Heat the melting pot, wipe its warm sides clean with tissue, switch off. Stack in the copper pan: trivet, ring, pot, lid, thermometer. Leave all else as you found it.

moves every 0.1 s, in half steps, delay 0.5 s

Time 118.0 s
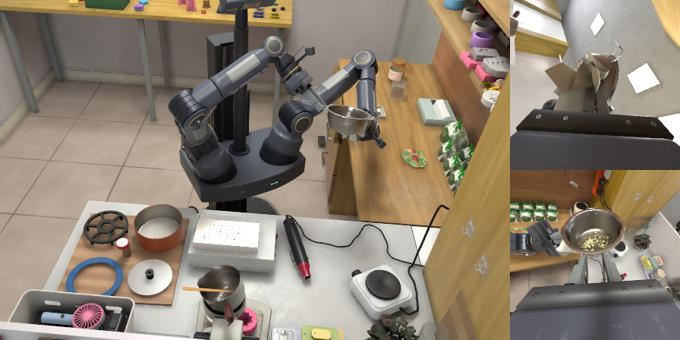C540 R558689547568558455468469411033e456684535 L583700550456438435556425535002e614708660

R516510501496512485500 L500498493499490518500
R517510500497512482500 L500498490499490518500
R517508502498512484500 L498498491499490518500
R517508502498512484500 L498498491497492520500
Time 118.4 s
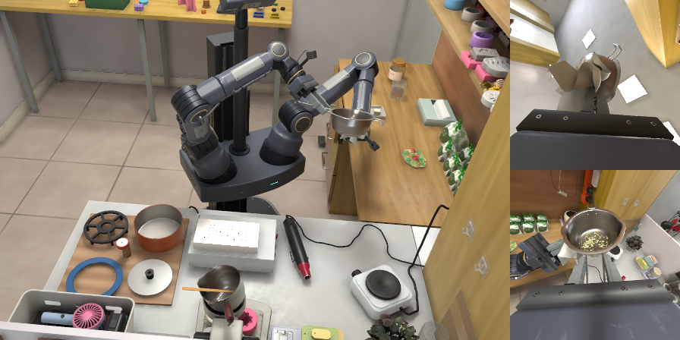C540 R562691546567549444454468417033e458682538 L583700548471435430564432537002e615710660

R518508501500512483500 L498498491497492520500
R517508500501512484500 L497498490496490518500
R517506502501512484500 L496498491496490518500
R517504502502512483500 L496496491494492519500
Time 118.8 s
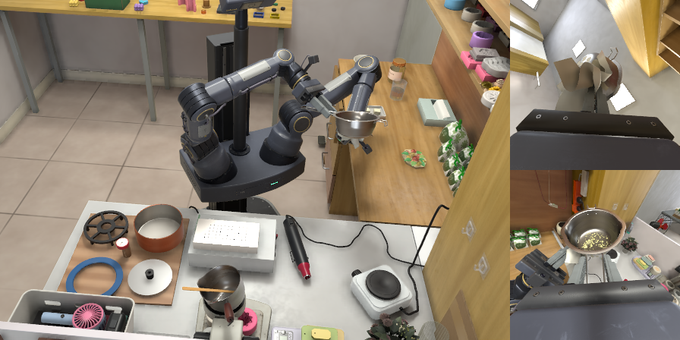C540 R566693546566539435441472424033e463681540 L584700546486432428569441542002e618712657

R515504504504510485500 L497496492495492516500
R514502502506510485500 L495496494494490515500
R514502505506510488500 L495498494495490514500
R509500506506508491500 L495498494498494511500
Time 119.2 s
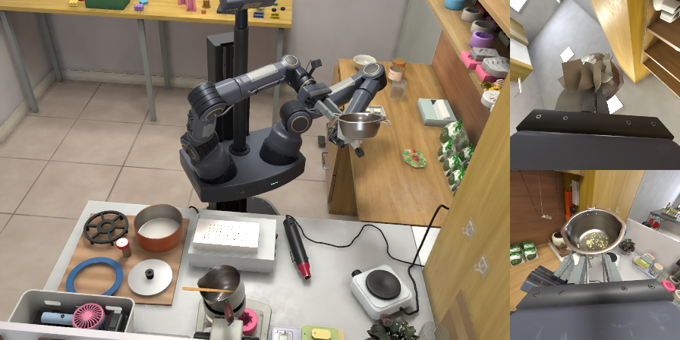C540 R570695545562530428431479431033e470681541 L584701544501429429574453548002e622716649

R504500505504504495500 L495496496498496507500
R501498504502500496500
hold
R497500502
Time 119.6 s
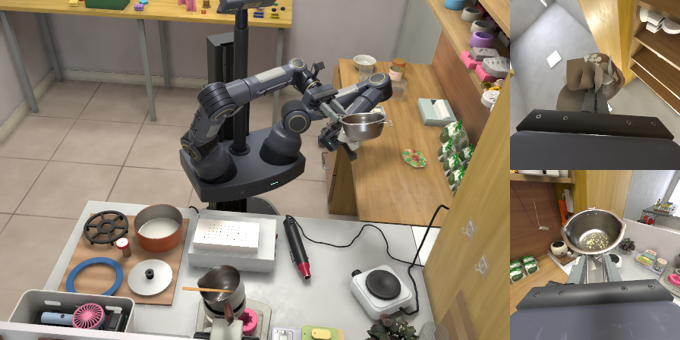C540 R574696545559525423423489437033e477682542 L584701542515427433576464555002e626720637

hold
hold
hold
R500498503502502499500 L499496498500498503500
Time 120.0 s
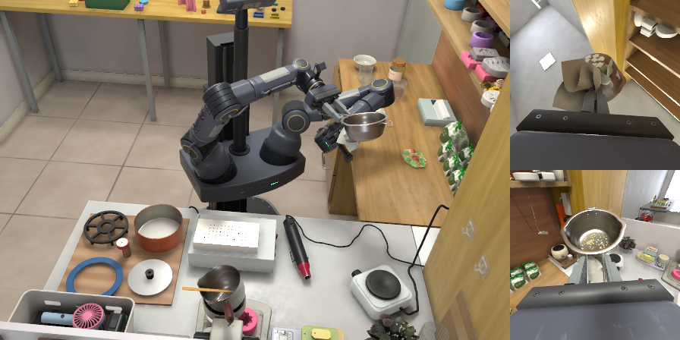C540 R576696546558524422421494439033e480682543 L584701541520427434576468557002e627722631

R502498503502504496500 L498496497498496504500
R508498504504508492500 L496496495498494507500
R511498504509510488500 L496496495496492508500
R512498506509510486500 L496496495494490509500
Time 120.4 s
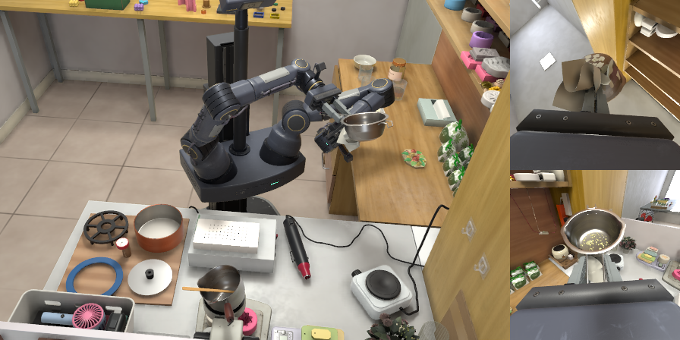C540 R576696546558524422421494439033e480682543 L584701541519427434576468557002e627722631

R512498506509510486500 L495498494493488510500
R512496506509510486500 L494496492493488510500e499528436
R513496508509510486500 L494496492493488508500e498532441
R510496507509510486500 L497498492492490506500e496534448
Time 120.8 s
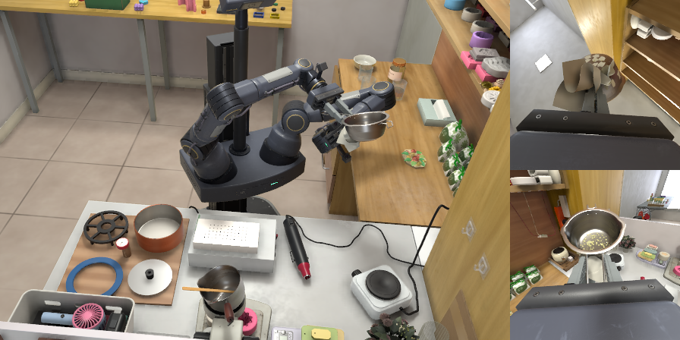C540 R578696546555524420418499443033e483683544 L584700541525428436575472560002e628723627

R509496506508508487500 L498498494491490504500e495532454
R506496505507506490500 L495496496492492503500e499528466
R504498505505504494500 L494494499496496501500e500530480
L492492503e499524488
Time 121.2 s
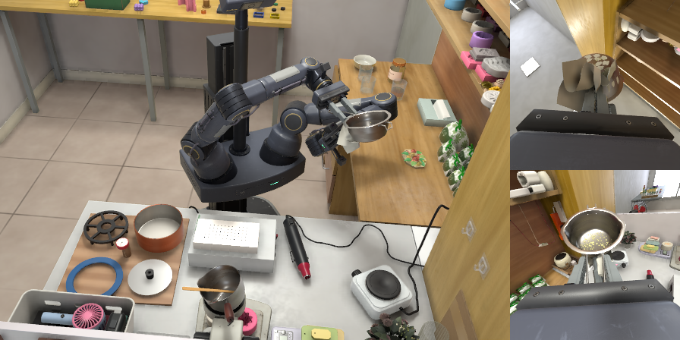C540 R581696547551524417414512450033e489684546 L583700539536427442571481568002e628728614

R497498502 L492492503e502516496
R493498500498498501500 L492492506502502499500e506516505
R490500500496496505500 L495492506503504498500e509516516
R487500500494494509500 L498494507505506496500
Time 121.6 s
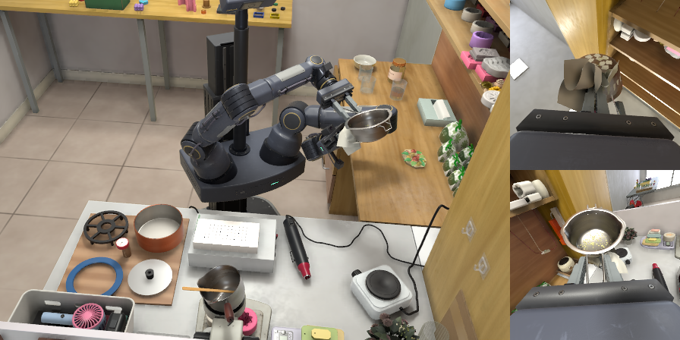C540 R584695547548524416413522456033e494685548 L583700538542425449567487573002e627734604

R485502496493494510500 L500496507506508495500
R482500496491492512500 L500496507508510494500
R480500497491490514500 L500496510507512492500
R480500497491490514500 L500498510506512491500
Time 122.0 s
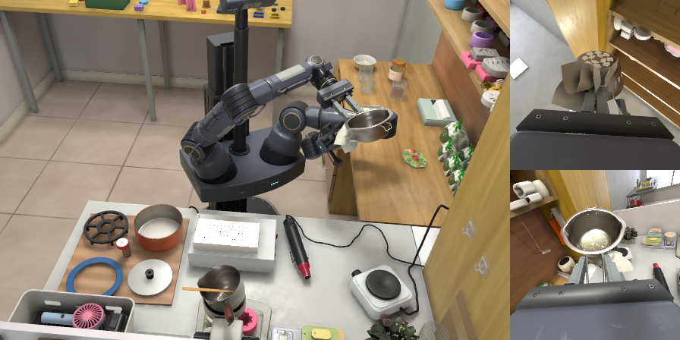C540 R583695548549524416413521455033e494685548 L582699539541425448567486573002e627739603

R482500496491490514500 L502498509506510491500
R480500497491490514500e476500485 L502498506506510488500
R480498497492490513500e475500486 L502498506506512488500
R482498499492488513500 L503498508505510486500
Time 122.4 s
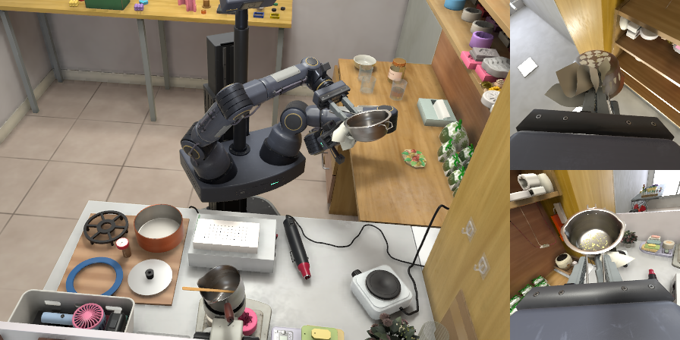C540 R581696547552523418415511449033e490684547 L582698540534427441571480567002e630739611

R480498500492488513500 L500496507504510485500
R480498500494488515500 L500496507505510486500
R478498501495488516500 L502496509506510485500
R478496501496488515500 L500492510508508484500
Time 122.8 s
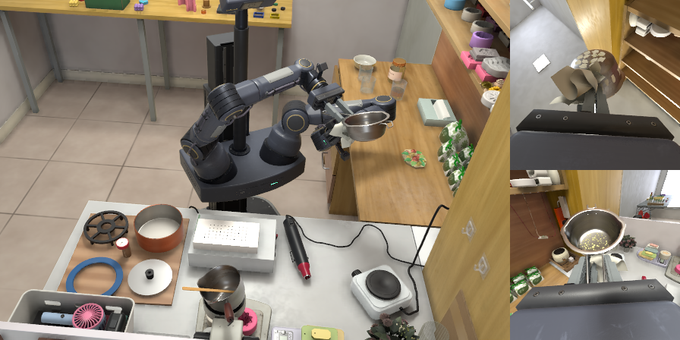C540 R577696546556524421419498442033e484683544 L583699542523427435575471560002e631736625

R480494503499486516500 L500492510510508483500
R478492504499486516500 L500494510511510482500
R478492504499486516500 L499494508511510482500
R479492506500486517500 L499494508510508480500
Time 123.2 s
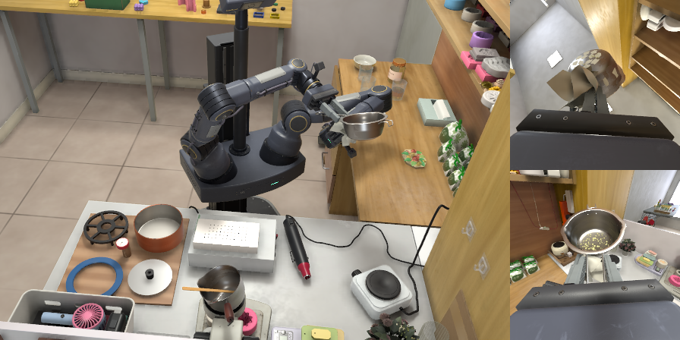C540 R574696545561526425425486435033e477682542 L584699544511428431576461552002e630734639

R479492506502486516500 L498496507507510480500
R478490507504486515500 L497496510503510480500
R478490507505484516500 L497494510500510480500
R479490506504486515500 L496494508498510481500
